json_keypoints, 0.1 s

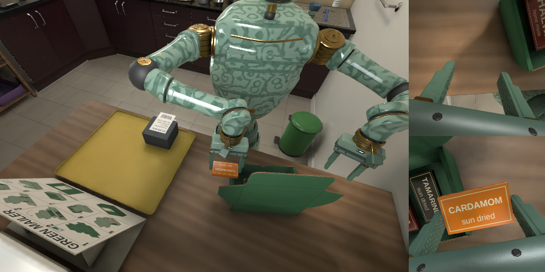R 508 -120 127, 25 -3 -97, -5 -100 2, 87. L 512 244 160, 18 -11 -98, -55 -84 -1, 60. Base. Camera 850 -179 702, -64 -3 -77, -7 100 2
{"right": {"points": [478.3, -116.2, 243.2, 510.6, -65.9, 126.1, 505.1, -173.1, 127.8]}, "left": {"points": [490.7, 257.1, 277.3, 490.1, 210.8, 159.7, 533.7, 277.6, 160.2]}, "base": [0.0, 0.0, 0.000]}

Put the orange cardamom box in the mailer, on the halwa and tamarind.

{"right": {"points": [487.7, -53.2, 243.3, 519.5, -6.2, 126.9, 516.7, -103.7, 127.6]}, "left": {"points": [490.4, 257.0, 277.6, 489.8, 210.5, 160.0, 533.5, 277.4, 160.4]}, "base": [0.2, 0.1, 0.000]}
